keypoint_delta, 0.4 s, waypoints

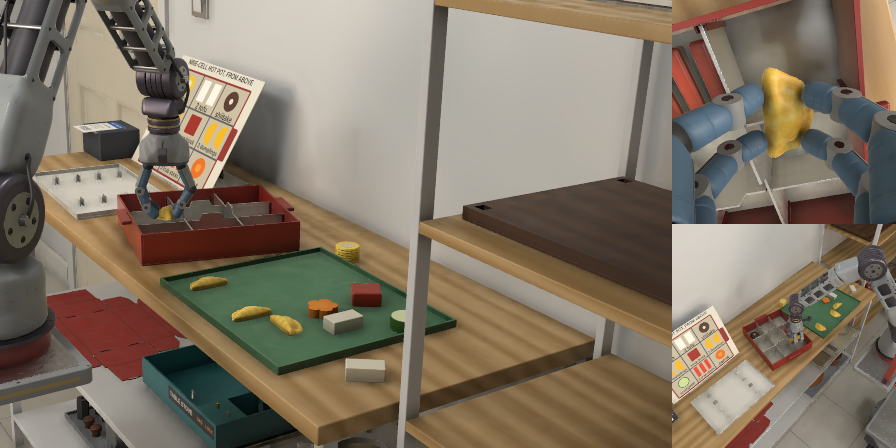R -303 573 1783, 1 100 -1, -99 0 -15, 24, tips 18 -20 146, 18 20 146, -18 20 146, -18 -20 146. Base. Camera 657, 1 31 95, 100 -4 0

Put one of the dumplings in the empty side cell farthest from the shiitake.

R473500546494500509507500494t500501500i500497499m500498500r500502500 B500500500
